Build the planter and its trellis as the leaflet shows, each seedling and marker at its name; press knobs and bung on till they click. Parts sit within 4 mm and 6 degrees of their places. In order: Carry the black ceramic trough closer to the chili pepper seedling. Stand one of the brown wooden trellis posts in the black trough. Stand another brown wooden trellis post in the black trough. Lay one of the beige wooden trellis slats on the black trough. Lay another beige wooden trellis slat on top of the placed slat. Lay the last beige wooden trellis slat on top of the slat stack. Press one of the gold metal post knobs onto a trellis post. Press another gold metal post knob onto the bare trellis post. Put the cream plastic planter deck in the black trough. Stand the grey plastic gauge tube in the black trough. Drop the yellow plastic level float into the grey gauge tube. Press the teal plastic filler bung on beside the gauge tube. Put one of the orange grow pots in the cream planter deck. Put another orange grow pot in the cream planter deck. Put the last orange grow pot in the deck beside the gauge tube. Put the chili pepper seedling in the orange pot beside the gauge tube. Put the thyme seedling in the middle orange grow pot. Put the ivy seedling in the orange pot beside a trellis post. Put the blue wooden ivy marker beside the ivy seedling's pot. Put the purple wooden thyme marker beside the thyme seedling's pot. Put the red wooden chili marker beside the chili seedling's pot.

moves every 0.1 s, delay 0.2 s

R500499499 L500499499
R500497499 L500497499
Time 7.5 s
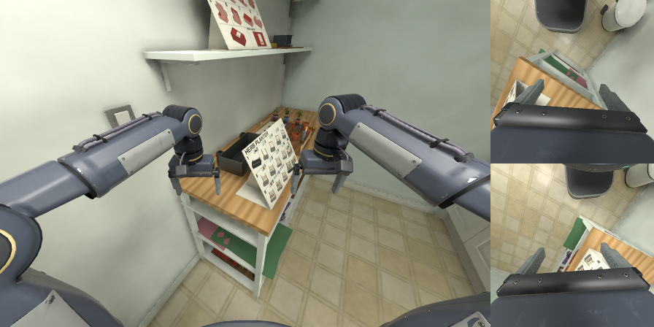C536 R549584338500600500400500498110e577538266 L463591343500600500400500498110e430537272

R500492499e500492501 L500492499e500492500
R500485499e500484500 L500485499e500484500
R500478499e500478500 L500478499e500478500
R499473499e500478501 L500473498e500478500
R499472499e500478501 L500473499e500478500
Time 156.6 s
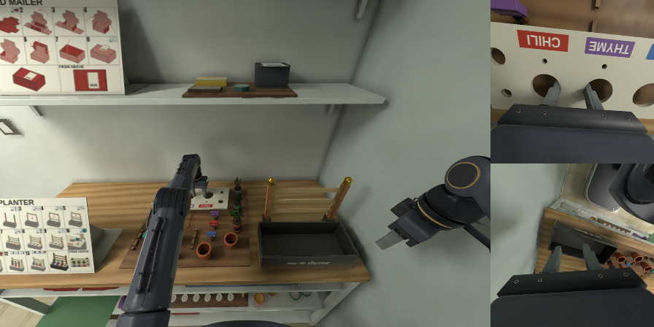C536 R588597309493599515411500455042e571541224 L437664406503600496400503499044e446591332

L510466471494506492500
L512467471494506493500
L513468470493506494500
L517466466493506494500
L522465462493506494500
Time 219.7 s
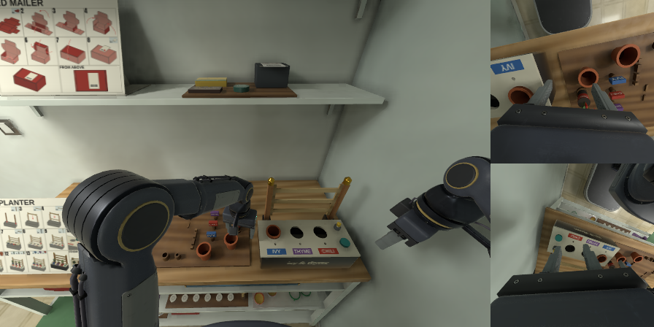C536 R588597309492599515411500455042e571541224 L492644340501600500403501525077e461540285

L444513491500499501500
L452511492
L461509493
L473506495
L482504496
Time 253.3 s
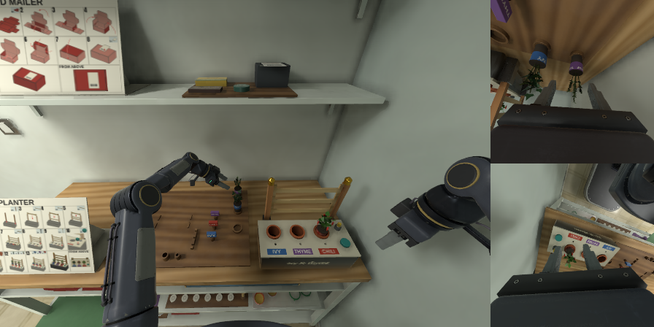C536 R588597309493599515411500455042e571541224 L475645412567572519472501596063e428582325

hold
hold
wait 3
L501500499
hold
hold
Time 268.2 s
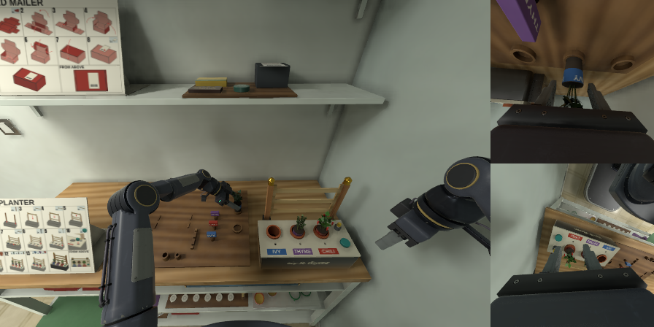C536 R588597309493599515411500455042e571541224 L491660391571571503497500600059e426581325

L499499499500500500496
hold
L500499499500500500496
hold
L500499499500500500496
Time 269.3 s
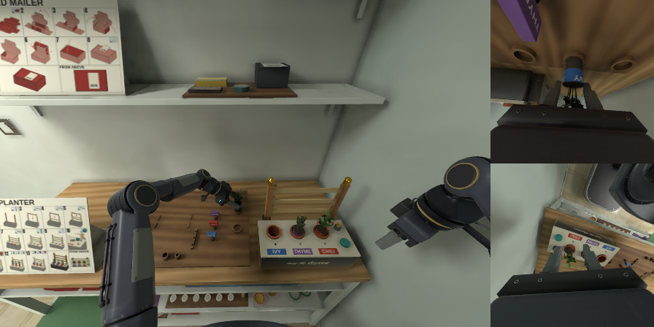C536 R588597309493599515411500455042e571541224 L491659391571571502497500600044e426581325

L504474491
L508472483499501500500
L512470473
L517469463499501500500
L521469455499502500500
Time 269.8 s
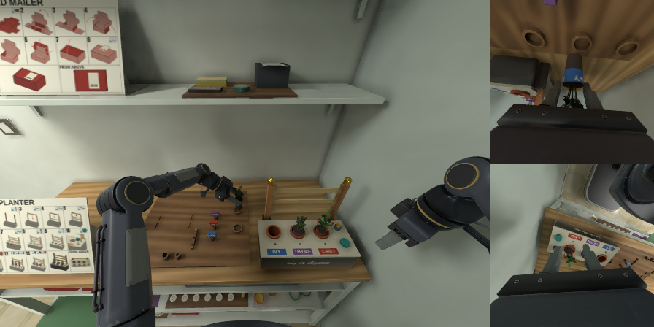C536 R588597309493599515411500455042e571541224 L493647387571571502497501600043e426574320

L523472452e504467472
L524475450500502500500
L526479451500502500500
L529481453
L531487460
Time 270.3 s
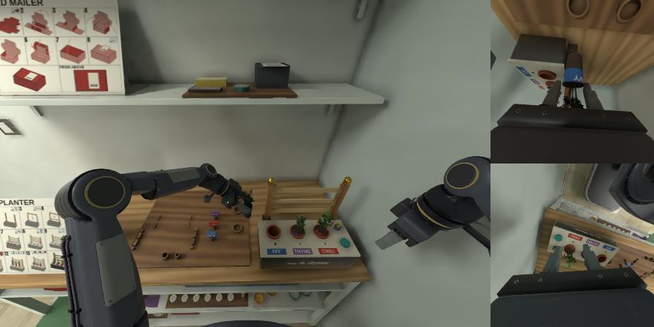C536 R588597309492599515411500455042e571541224 L505633364571571500500501600043e427557306

L534492467500500499500
L534497477
L533500486501499500500
L528502492501498500500
L521502496501498500500
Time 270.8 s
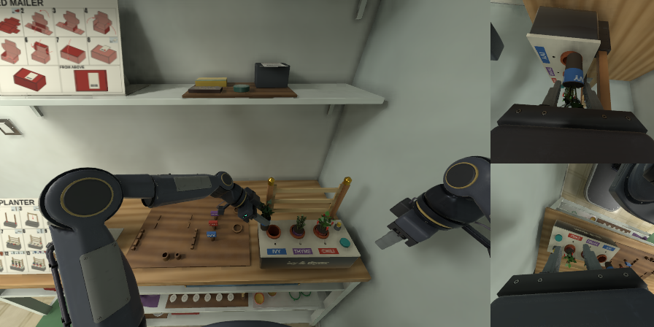C536 R588597309493599515411500455042e571541224 L524629347571571500500501600043e433549300

L512501498
hold
hold
hold
hold
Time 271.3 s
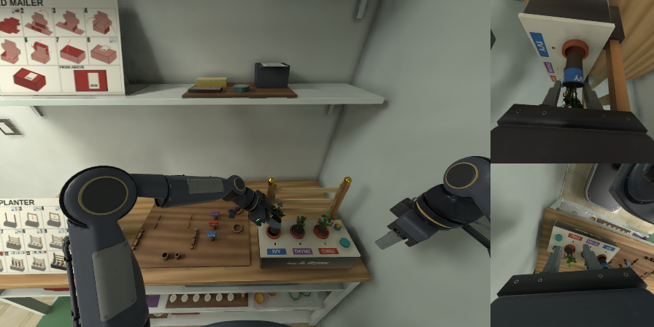C536 R588597309492599515411500455042e571541224 L530630346571571501498500600043e437549301

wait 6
L499509499501500500500
L500519498502500501500
L500524498
L500524499
L499521499
L499517499
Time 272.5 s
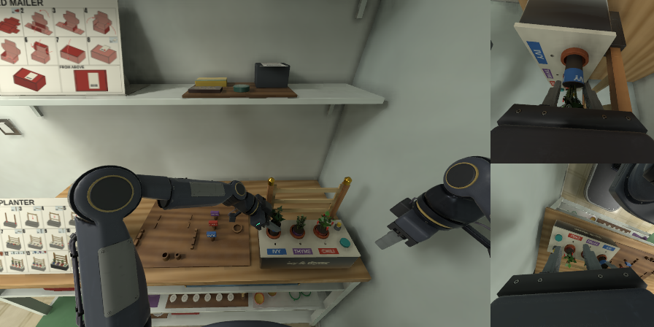C536 R588597309492599515411500455042e571541224 L530638346570571502498499600043e437553306

L499511499
L499507499
L499503499
hold
hold
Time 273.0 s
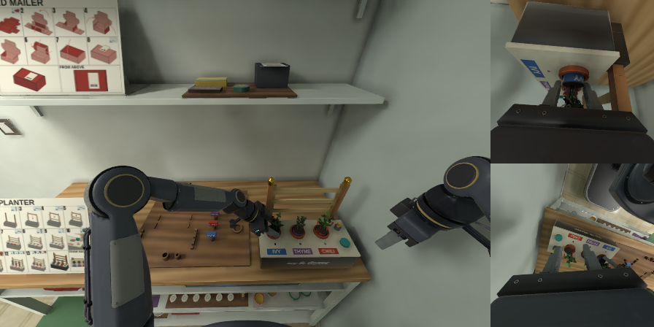C536 R588597309492599515411500455042e571541224 L530645346570571502498499600043e437556309

L499500499500500500519
hold
hold
hold
hold
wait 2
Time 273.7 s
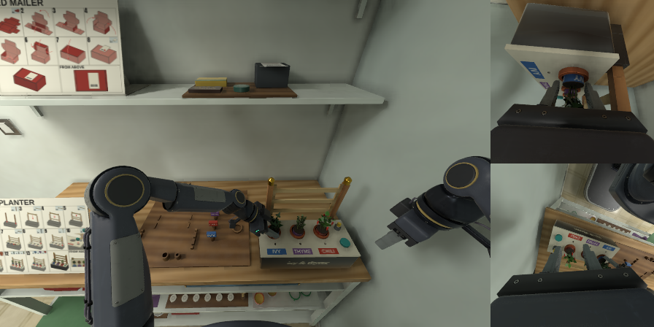C536 R588597309492599515411500455042e571541224 L530645346570571502498499600056e437556309

hold
R493502501499500500500 L495495498
R483507505498501500500 L487487498
R469513510496502500500 L479480499500499500500
R456518514495502500500 L473478497499498501500
R447522516494503500500 L466479495498496502500
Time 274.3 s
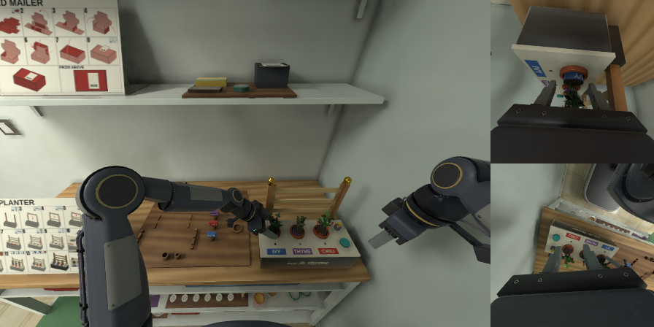C536 R583599311493599513410499456042e572540225 L526642346570571503498498600062e435555307

R442524517495504500500 L458480493496493504500e485479463
R439525516495504500500 L448479490495490505500
R439525515496504500500 L442478487494489506500
R438525514498505500516 L437478485494488506500
R439524514500505500500 L436480484494487506500
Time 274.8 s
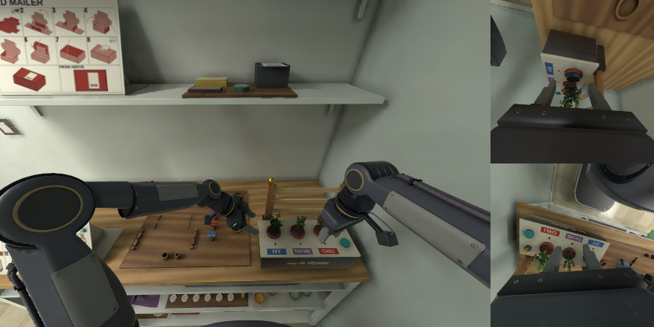C536 R556611319494600503408496462042e577538240 L506631342565575507486504599062e427545290

R438524513500505500500 L435482483494486507500
R437525514501506500500 L435483482494486507500
R437525515503506501500 L435483481494485507500
R439524516504506501500 L436483480495485507500
R440525518506507501500 L435482479496484507500
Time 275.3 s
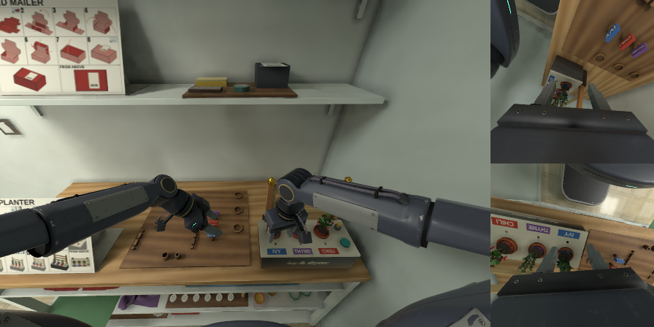C536 R524625326496600503404497471058e578539268 L473621334555583513462511592062e421538262

R441526520507507500500 L435483479496484507500
R440526522508507500500 L435482478496484508500
R441526524509507500500 L436482477495484508500
R444525524510508501500 L437482477496483508500
R444526524511508501500 L435482475496482508500
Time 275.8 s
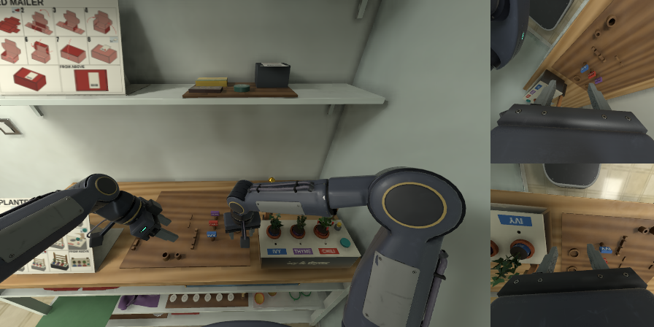C536 R493638336497599513402499482058e560544295 L440612323540589521436511576062e423538238

R450523521511507501500 L437482475497482508500
R459519517510506501500 L440483475497483509500
R469514514508505501500 L446483476497484508500
R479509510506503501500 L454485479497486507500
R489505507504501501500 L465489485498490506500
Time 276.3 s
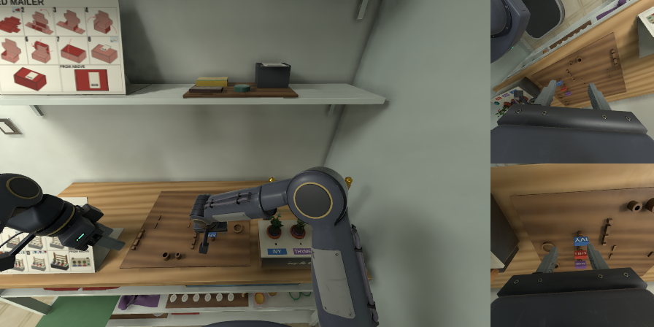C536 R467650345499596529400500495058e533552305 L408604311520595524415504553062e430539226

R496501503 L477492490499493504500
R500499501501500500500 L487495494499496502500
Re501501502 L495497496
L499499498
hold
